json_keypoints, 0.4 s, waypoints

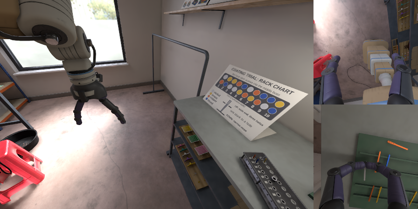R -26 -701 856, -8 18 -98, 92 39 0, 0, tips 0 -9 130, 0 7 131. L 400 177 1058, 0 0 -100, 0 -100 0, 126, tips 0 75 146, 0 -74 147. Base. Head -2 36. Camera 111 -6 1334, 81 -2 -59, -3 -100 0
{"right": {"points": [-16.7, -722.8, 973.4, -35.4, -704.6, 855.9, -16.9, -696.8, 855.9], "thumb": [0.0, -9.4, 130.1], "index": [0.0, 7.0, 130.7]}, "left": {"points": [399.8, 176.6, 1178.1, 399.6, 103.8, 1058.0, 399.6, 249.9, 1058.3], "thumb": [0.0, 74.6, 146.0], "index": [0.0, -74.0, 146.6]}, "base": [0.0, 0.0, 0.000], "head": [-0.032, 0.631]}

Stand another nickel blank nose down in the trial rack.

{"right": {"points": [29.3, -694.1, 1003.8, 16.3, -660.0, 889.0, 35.3, -654.0, 890.4], "thumb": [0.0, -3.8, 127.2], "index": [0.0, -0.9, 126.2]}, "left": {"points": [399.7, 176.6, 1178.3, 399.6, 103.8, 1058.1, 399.6, 249.9, 1058.4]}}
